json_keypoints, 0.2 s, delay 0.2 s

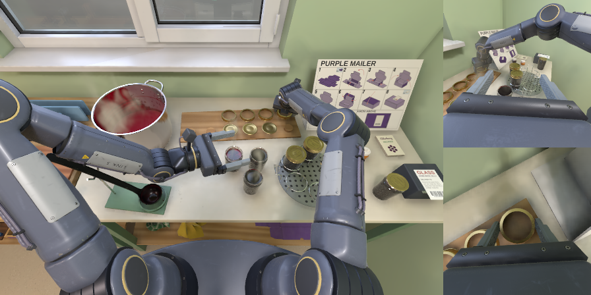R 767 -299 32, 44 -18 -88, -39 -92 0, 73. L 403 -47 254, 36 -92 -15, -93 -36 0, 97. Base. Head 0 54. Camera 47 0 756, 58 0 -82, 0 -100 0
{"right": {"points": [713.9, -276.5, 137.9, 784.7, -256.0, 32.5, 748.7, -341.3, 32.4]}, "left": {"points": [360.7, 63.9, 271.7, 349.0, -67.8, 254.0, 457.9, -25.8, 254.3]}, "base": [0.0, 0.0, 0.000], "head": [-0.001, 0.951]}

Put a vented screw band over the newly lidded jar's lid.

{"right": {"points": [661.4, -294.3, 190.1, 726.0, -265.5, 84.6, 709.0, -346.6, 84.6]}, "left": {"points": [360.3, 64.0, 271.8, 348.7, -67.8, 254.2, 457.5, -25.8, 254.5]}, "head": [0.002, 0.950]}
